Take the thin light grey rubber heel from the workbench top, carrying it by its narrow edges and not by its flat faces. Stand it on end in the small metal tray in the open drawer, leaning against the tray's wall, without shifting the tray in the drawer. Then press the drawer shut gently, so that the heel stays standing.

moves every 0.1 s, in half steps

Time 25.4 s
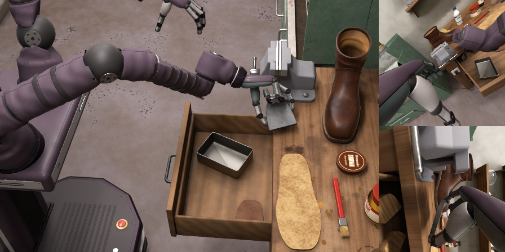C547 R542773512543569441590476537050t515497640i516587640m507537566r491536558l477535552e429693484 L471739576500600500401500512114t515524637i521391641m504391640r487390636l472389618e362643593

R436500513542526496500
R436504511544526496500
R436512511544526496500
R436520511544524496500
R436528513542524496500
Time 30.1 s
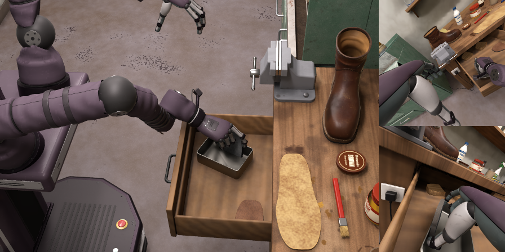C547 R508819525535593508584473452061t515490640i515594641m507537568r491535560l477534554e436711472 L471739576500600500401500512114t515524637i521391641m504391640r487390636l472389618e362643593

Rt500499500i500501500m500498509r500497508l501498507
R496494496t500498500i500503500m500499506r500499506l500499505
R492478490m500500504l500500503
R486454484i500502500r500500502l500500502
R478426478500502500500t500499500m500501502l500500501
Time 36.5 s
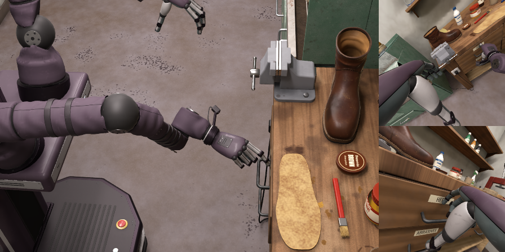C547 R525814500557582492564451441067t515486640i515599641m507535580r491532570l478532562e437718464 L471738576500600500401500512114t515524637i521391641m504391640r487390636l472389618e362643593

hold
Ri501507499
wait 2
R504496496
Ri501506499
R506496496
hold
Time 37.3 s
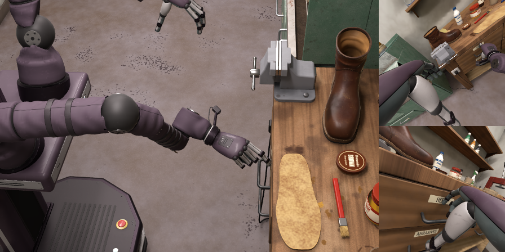C547 R526814499557582492564450441066t515486640i515598640m507535580r491532570l478532562e437718464 L471738576500600500401500512114t515524637i521391641m504391640r487390636l472389618e362643593

R506496496
R506496498
R506496498
R506496498
R506496498
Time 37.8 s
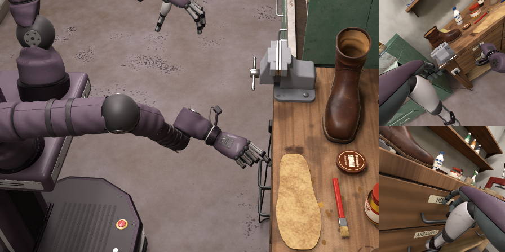C547 R527814499557582492564450441066t515485640i515598640m507535580r491532570l478532562e437718464 L471738576500600500401500512114t515524637i521391641m504391640r487390636l472389618e362643593

R506496496
R506496496i501508499
R506496496
R506496498
R506496498
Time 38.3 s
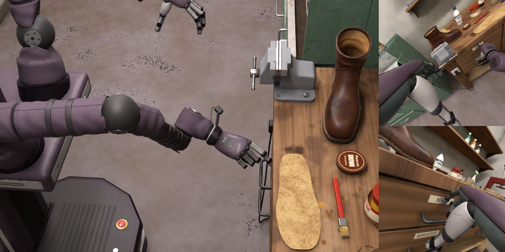C547 R528814499557582492564450441066t515485640i515598640m507535580r491532570l478532562e437719464 L471738576500600500401500512114t515524637i521391641m504391640r487390636l472389618e362643593

R506496498
R506496498
R506496496
R508496496
hold
R508498496
R508498496i502510500
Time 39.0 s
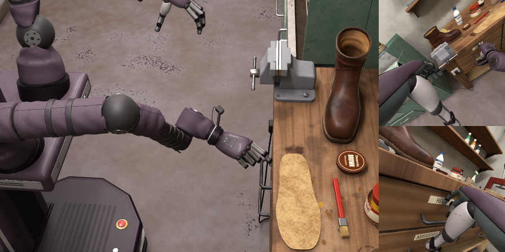C547 R528813499557582492563450441066t515485640i514596640m507535580r491532570l478532562e437719465 L471738576500600500401500512114t515524637i521391641m504391640r487390636l472389618e362643593

R498498498i502511500
hold
Ri503512499
hold
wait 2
R482492500t500496500i502515498
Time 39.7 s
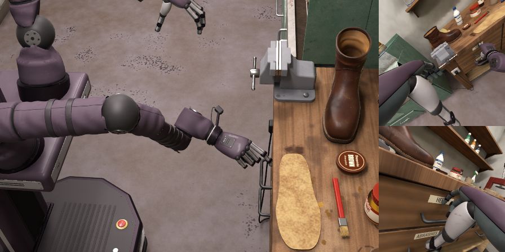C547 R528814499557582492563450441066t515485640i515598641m507535580r491532570l478532562e437719464 L471738576500600500401500512114t515524637i521391641m504391640r487390636l472389618e362643593

R458488502i502515497
R428482505i502514497
R404480509i500503499
R392478511i498492502
R392478511i498490502
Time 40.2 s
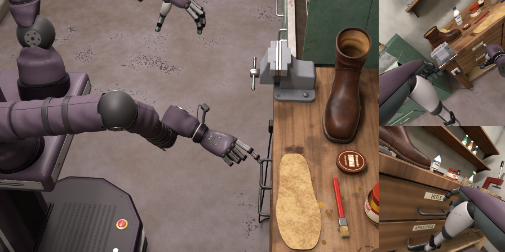C547 R515811501557582492564450441076t515481640i516610639m507535580r491532570l478532562e436713462 L471738576500600500401500512114t515524637i521391641m504391640r487390636l472389618e362643593

R408482509
R426486507
R452490505i500499500
hold
hold
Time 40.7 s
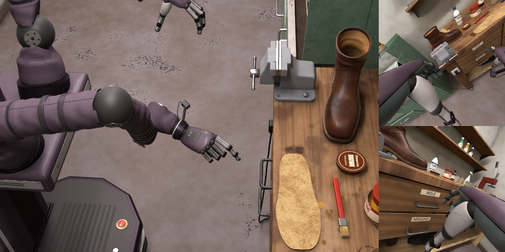C547 R501808502557582492564450441073t515481639i515603640m507535580r491532570l478532562e435709461 L471738576500600500401500512114t515524637i521391641m504391640r487390636l472389618e362643593

hold
hold
hold
hold
hold
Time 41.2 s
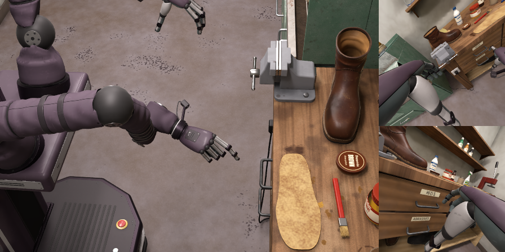C547 R501808502557582492564450441073t515481639i515603640m507535580r491532570l478532562e435708461 L471739576500600500401500512114t515524637i521391641m504391640r487390636l472389618e362643593

hold
hold
hold
hold
hold
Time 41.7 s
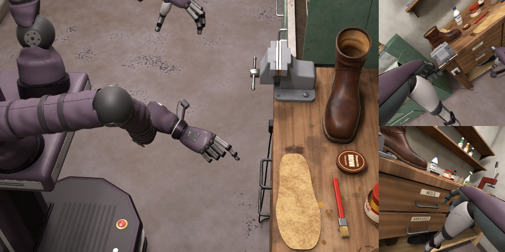C547 R501808502557582492564450441073t515481639i515603640m507535580r491532570l478532562e435708461 L471739576500600500401500512114t515524637i521391641m504391640r487390636l472389618e362643593

done
